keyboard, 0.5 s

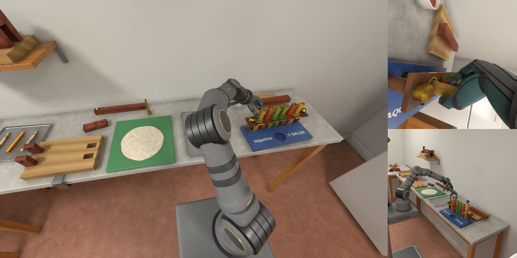R 308 497 513, 56 71 -43, 63 -2 78, 19, tips 13 17 104, 13 61 106, 5 36 62. Base. Head -10 50. Camera 630, 0 77 64, 100 0 0

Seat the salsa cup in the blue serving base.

> r36 w1
